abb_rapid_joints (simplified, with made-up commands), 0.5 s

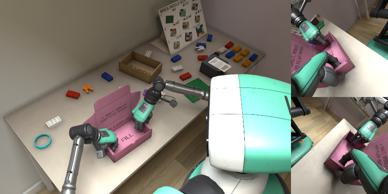R joints 47 41 -46 98 81 -79 -53, 460 -119 34, 1 -7 -100, -4 100 -7, 3, tips 14 37 123, 19 56 124, 7 55 123, -10 43 55, -22 42 51. L joints 59 38 -60 92 86 -73 -55, 472 76 28, 2 7 -100, 12 99 7, 5, tips 16 -35 124, 22 -55 124, 6 -54 123, -10 -43 53, -22 -42 51. Torso joints 244. Base. Camera 8 378 945, 46 -51 -73, -70 -71 5
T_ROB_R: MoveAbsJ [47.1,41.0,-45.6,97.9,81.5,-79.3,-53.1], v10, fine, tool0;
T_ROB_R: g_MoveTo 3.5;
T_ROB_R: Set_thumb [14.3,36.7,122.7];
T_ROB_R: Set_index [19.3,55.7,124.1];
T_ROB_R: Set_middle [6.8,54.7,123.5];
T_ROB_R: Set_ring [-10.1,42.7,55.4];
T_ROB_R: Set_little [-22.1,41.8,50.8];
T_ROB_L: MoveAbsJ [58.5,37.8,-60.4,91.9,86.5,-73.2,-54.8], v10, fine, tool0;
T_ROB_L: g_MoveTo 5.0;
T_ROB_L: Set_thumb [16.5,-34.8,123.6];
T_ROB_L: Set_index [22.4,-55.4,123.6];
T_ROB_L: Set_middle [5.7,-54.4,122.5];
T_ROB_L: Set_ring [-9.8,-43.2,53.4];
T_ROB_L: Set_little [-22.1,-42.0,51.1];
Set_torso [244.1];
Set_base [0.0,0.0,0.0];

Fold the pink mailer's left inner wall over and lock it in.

T_ROB_R: MoveAbsJ [49.7,37.9,-46.6,94.1,81.1,-80.5,-54.4], v40, fine, tool0;
T_ROB_R: g_MoveTo 0.0;
T_ROB_R: Set_thumb [14.2,51.8,116.9];
T_ROB_R: Set_index [21.1,46.2,120.3];
T_ROB_R: Set_middle [6.4,52.0,122.6];
T_ROB_R: Set_ring [-10.5,42.1,56.1];
T_ROB_R: Set_little [-21.7,41.8,50.7];
T_ROB_L: MoveAbsJ [59.2,37.5,-59.5,89.3,87.9,-74.7,-55.7], v30, fine, tool0;
T_ROB_L: g_MoveTo 0.0;
T_ROB_L: Set_thumb [17.0,-50.4,118.6];
T_ROB_L: Set_index [22.1,-53.0,122.7];
T_ROB_L: Set_middle [5.5,-52.6,122.0];
T_ROB_L: Set_ring [-10.0,-43.2,55.9];
T_ROB_L: Set_little [-21.7,-42.0,51.3];
